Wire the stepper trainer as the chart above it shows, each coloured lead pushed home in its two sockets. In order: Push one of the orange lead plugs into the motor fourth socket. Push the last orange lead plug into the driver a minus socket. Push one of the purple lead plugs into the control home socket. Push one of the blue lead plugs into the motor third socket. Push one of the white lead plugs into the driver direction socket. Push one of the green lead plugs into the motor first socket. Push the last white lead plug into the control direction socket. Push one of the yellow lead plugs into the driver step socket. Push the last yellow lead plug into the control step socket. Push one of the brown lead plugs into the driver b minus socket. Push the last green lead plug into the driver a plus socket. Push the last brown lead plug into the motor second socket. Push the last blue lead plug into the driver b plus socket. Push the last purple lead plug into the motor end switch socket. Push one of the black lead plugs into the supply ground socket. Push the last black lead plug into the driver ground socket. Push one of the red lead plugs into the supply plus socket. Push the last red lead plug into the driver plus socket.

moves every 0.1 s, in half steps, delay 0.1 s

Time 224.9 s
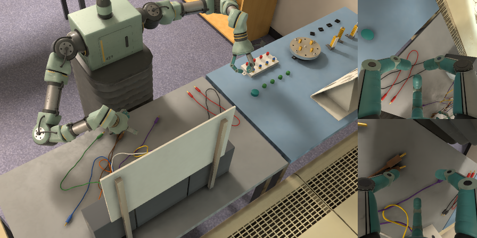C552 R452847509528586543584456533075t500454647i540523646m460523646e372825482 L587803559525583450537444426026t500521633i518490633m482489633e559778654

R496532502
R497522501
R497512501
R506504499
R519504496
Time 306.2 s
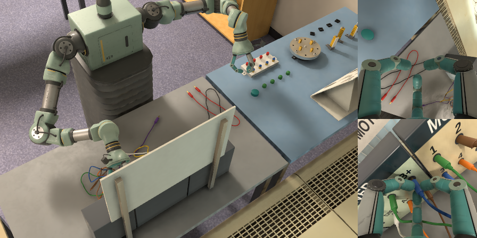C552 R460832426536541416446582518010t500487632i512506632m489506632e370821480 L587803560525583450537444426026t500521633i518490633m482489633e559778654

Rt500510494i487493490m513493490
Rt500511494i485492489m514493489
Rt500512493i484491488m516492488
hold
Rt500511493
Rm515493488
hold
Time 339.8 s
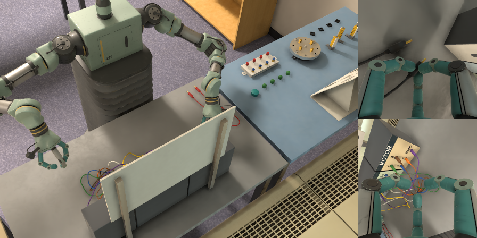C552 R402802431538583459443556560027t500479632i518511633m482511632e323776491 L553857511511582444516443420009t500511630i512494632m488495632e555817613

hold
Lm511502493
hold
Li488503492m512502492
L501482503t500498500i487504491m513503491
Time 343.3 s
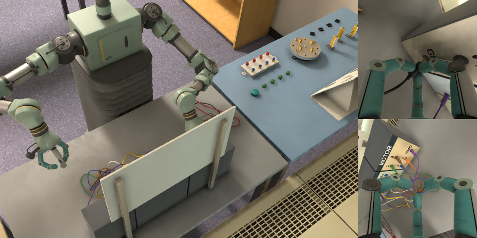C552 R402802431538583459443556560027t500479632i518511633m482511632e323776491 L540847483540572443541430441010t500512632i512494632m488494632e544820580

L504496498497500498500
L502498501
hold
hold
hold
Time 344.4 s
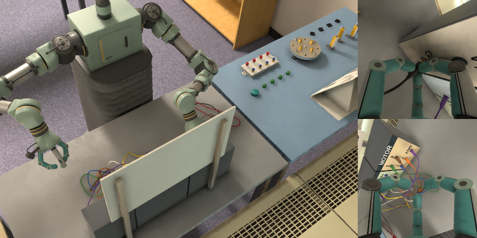C552 R402802431538583459443556560027t500479632i518511633m482511632e323776490 L540847482543567440540426445010t500512632i512494632m489494632e543822581

L505496496477500484500i487502491
L505496496479500485500t500496496i491505494m509505494
hold
hold
L502494501496500499500t500499499
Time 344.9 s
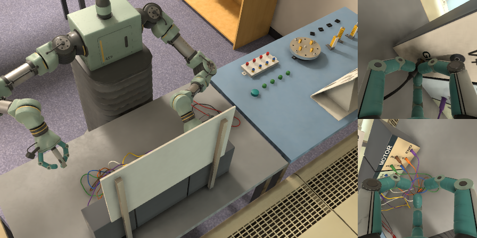C552 R402802431538583459443556560027t500479632i518511633m482511632e323776490 L541847481549555432532416456008t500509630i513495632m488494632e542825584

L502496501i490503494
hold
hold
L501496503t500500501i492502495m507503495
L499498504t500500501i497501499m503501499
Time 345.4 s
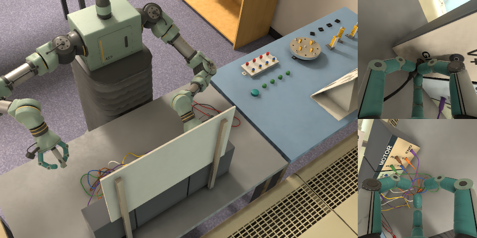C552 R402802431538583459443556560027t500479632i518511633m482511632e323776490 L541847481549553431532415457008t500509629i513495632m488494632e542825585

Lt500501500i501500500m499500500
hold
L495498511t500502500i501499500m499499500
L490498518t500503500i502498500m498498500
Lt500506501i505496500m495496500
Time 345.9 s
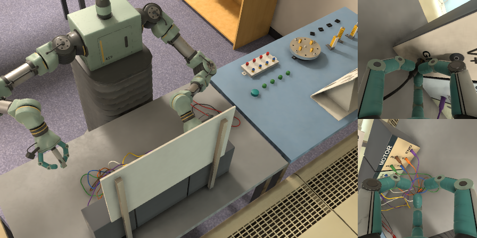C552 R402802431538583459443556560027t500479632i518511633m482511632e323776490 L540847482550553431532415457012t500511630i514494632m486494632e542826585

L495498511t500507502i504496500m496496500
Lt500506502i502497500
hold
Lt500502501
L502498501498500499500
L503502495492500494500
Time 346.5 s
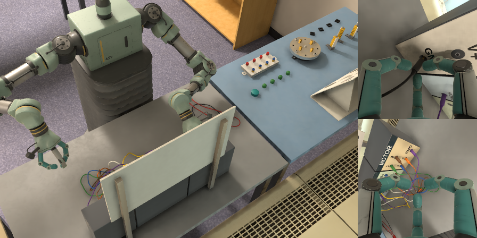C552 R402802431538583459443556560027t500479632i518511633m482511632e323776490 L540847483549553431532415457024t500519632i518490632m482490633e542826586

L506506492485500490500
L503506492487500491500
L501502498
hold
hold
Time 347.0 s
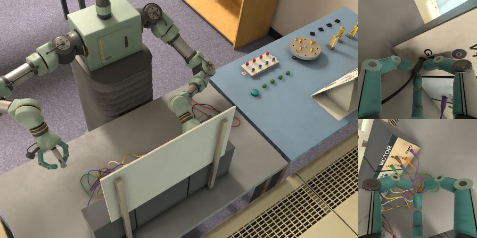C552 R402802431538583459443556560027t500479632i518511633m482511632e323776490 L540848482552546428528411463024t500520632i518490632m482490633e541828587

hold
Lt500496500i496502500m504502500
Lt500495500
Li496502500m504502500
Lt500496500i496502500m504502500
Lt500501500i498501500m504502500
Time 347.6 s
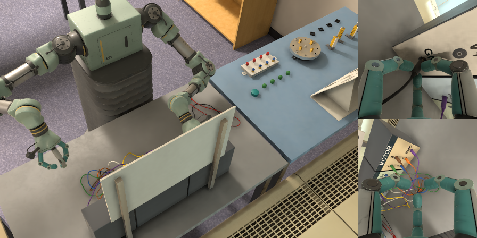C552 R402802431538583459443556560027t500479632i518511633m482511632e323776490 L540848482552546428527411464015t500515632i514492633m486492633e541828587

Lt500502500i501500500m504503500
Lt500498498i496502497m503502497
Lt500492496i490506493m508504493
Lt500489494i486508490m512506490
Lt500491495i489506492m509505493
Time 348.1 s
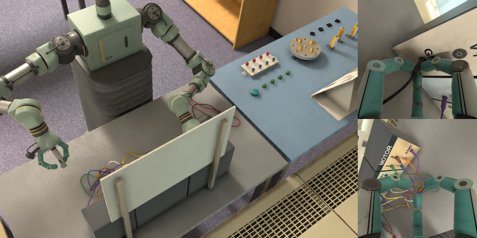C552 R402802431538583459443556560027t500479632i518511633m482511632e323776490 L540848482552546428527411464012t500515632i513493632m490494631e541828587

Lt500490494i488507491m510505492
Lt500489493i487508490m511506491
Lt500488492i486509489m512506490
hold
Lm512506491
hold
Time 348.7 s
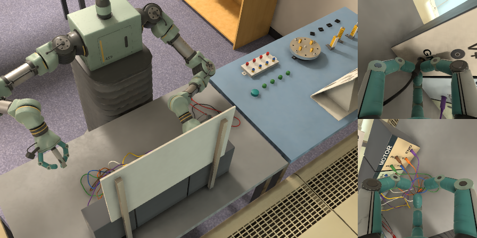C552 R402802431538583459443556560027t500479632i518511633m482511632e323776490 L540848482552545428527411464010t500515632i512493632m490495631e541828587

hold
L502500501
L503500499
L504500498
L506502495
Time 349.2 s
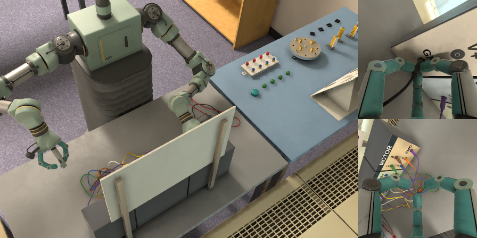C552 R402802431539583459443556560027t500479632i518511633m482511632e323776490 L540848481552545428527411464010t500514632i512493632m490495631e541828587

L507502493
L508502491
L508502491
L510502490
hold
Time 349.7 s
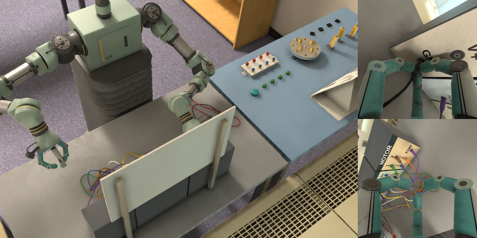C552 R402802431539583459443556560027t500479632i518511633m482511632e323776490 L541848481552545428527411464010t500514631i511492631m490494631e541827586

hold
hold
hold
L502500501t500492495i490508492m509505494
L501498503t500497498i496503498m503502498
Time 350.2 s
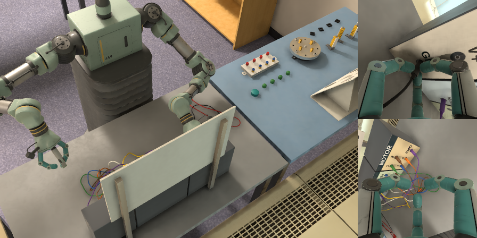C552 R402802431539583459443556560027t500479632i518511633m482511632e323776490 L541848480552545428527411464010t500514631i511492631m490494631e541827586

L499498504t500501500i500499500m500499500
L497496505t500502500i501499500m499499500
L494494508t500503500i502499500m498499500
L491490513500502500500t500501500i499500500m500500499
L480478532503504499500t500504500i503498499m496497500
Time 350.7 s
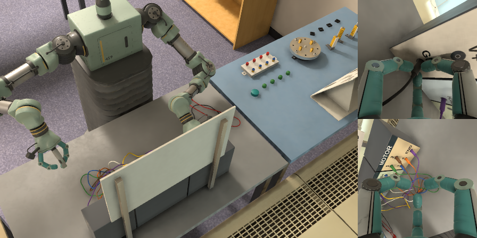C552 R402803431538583459443556560027t500479632i518511633m482511632e323776490 L541848481552546428527411463015t500517631i514491632m488493631e541828586

L469462552506506499500t500513501i512493499m487492501
L466442571513510499500t500517506i521489507m480488509
L479432580520516499500t500522514i520489514m480489514
L523438579526522498500t500518513i512494511m486492511
L571456573528524498500i508496507m490495507
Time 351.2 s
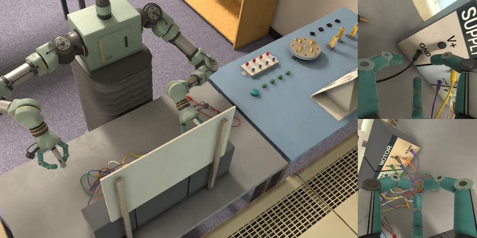C552 R402802431539583459443556560027t500479632i518511633m482511632e323776491 L536837495545553428522415452067t500542644i536479644m465480644e548823594

L608474562530524499500m495497503
L622482555528524498500t500502501
L626486550528524498500t500500499e546420581
L626488550527524497500e533432572
L625494548527524497500
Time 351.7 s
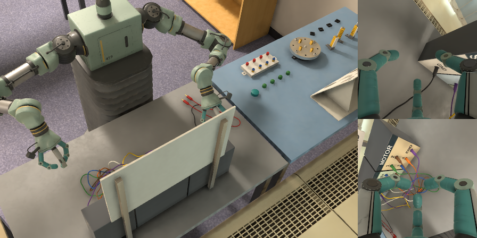C552 R403802431539583459443556560027t500479632i518511633m482511632e323776490 L559834506535566434511427432076t500546646i540477647m460477647e560807609

L619506546528524495500
L596534537525522495500t500500501
L565558525522520496500
L534568514515514496500
L513560506
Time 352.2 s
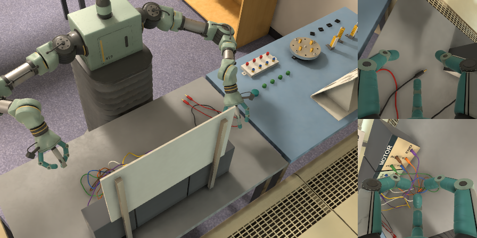C552 R403802431538583459443556560027t500479632i518511633m482511632e323776491 L581842514526578443496442419076t500546647i540477647m460477647e563799619

L502538504
L498516503
hold
hold
hold
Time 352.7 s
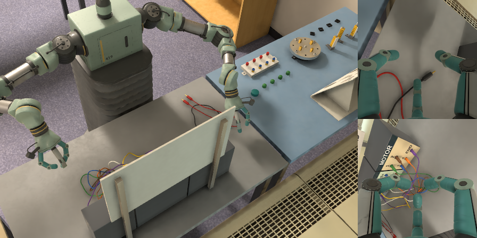C552 R402802431538583459443556560027t500479632i518511633m482511632e323776491 L581848515526578444494443418076t500546647i540477647m460477647e562801619

L499514502
L499526502
L499534502
L501526503
L501516503
L496506502
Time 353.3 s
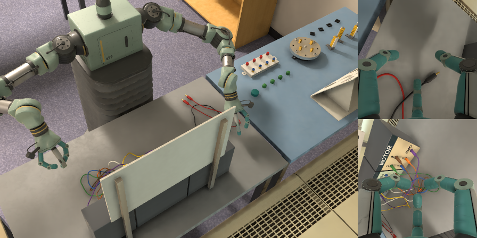C552 R403802431538583459443556560027t500479632i518511633m482511632e323776491 L581853515526578444494443418076t500546647i540477647m460477647e561804618

L486502500
L470500498
L452500496
L441496493m497498500
L447480495
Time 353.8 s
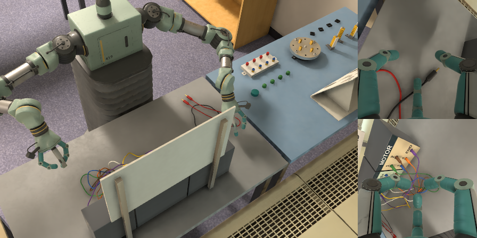C552 R403802431538583459443556560027t500479632i518511633m482511632e323776491 L577854514526578444495443418074t500546647i540477647m462479646e561805618

L461464497m496497501
L478450500m498499500
L490452500m501500500
L499466502m501501500
hold
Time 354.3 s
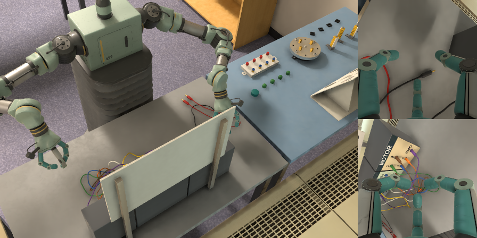C552 R402802431538583459443556560027t500479632i518511633m482511632e323776491 L568846513526578444494443418076t500546647i540477647m460477647e562802616

hold
hold
L489478498499498504500
L476458489499498509500
L457452478498494520500
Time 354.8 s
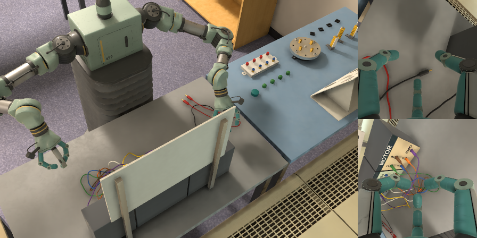C552 R403802431538583459443556560027t500479632i518511633m482511632e323776491 L568844513526579444496443418076t500546647i540477647m460477647e562802616

L444460471497490529500
L436470466498488538500
L433476463500488539500
L433486463503486541500
L433502466506486541500
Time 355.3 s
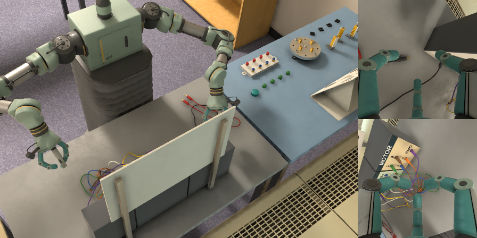C552 R402802431538583459443556560027t500479632i518511633m482511632e323776491 L555836505510582444516443419076t500546647i540477647m460477647e562799608

L449528475507486539500
L470550484508488535500
L487560494506492523500
L496554499
L499534504
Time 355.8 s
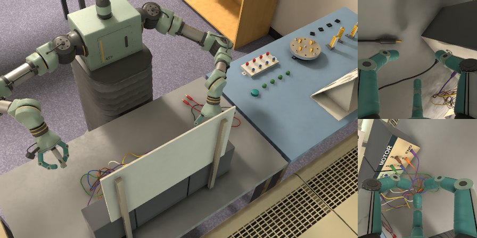C552 R402802431538583459443556560027t500479632i518511633m482511632e323776491 L545846500493586449537455419076t500546647i540477647m460477647e559803600

hold
L501500503500500500500
hold
hold
L499512502
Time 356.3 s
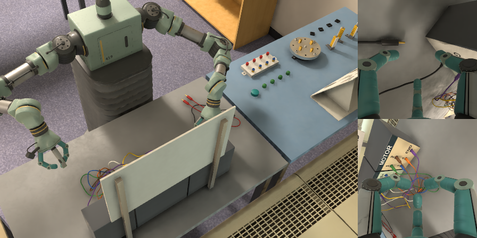C552 R402802431538583459443556560027t500479632i518511633m482511632e323776491 L546848500493586449537455419076t500546647i540477647m460477647e559804600

L499526502
L499534504
L501528503
L501516503
L502506501
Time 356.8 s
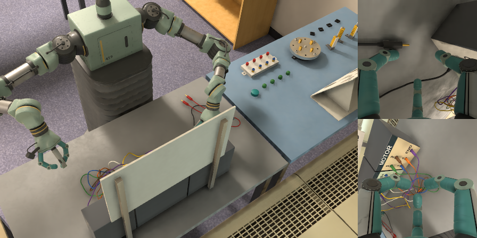C552 R402802431538583459443556560027t500479632i518511633m482511632e323776491 L546854500493586449537455419075t500546647i540477646m460477647e558807600

L514502500
L529502496
L549500495
L559500495i503498501
L566498499i504498501
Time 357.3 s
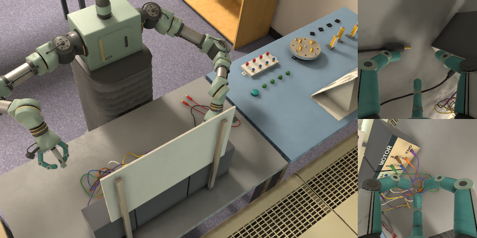C552 R402802431538583459443556560027t500479632i518511633m482511632e323776490 L553854499493586449537455419074t500546647i537478646m460477647e558807600

L565496504
L556482507i505497501
L541464507i505497501
L521452505i503498500
L508452503i499500500
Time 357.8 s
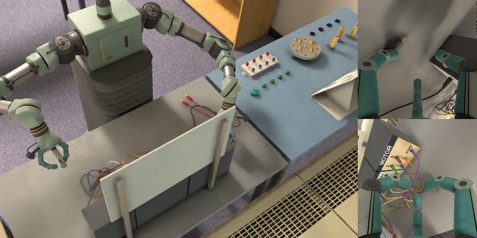C552 R403802431538583459443556560027t500479632i518511633m482511632e323776491 L564850500493586449537455419077t500546647i542476647m460477647e559803600

L501466503
Li498501500
hold
hold
hold
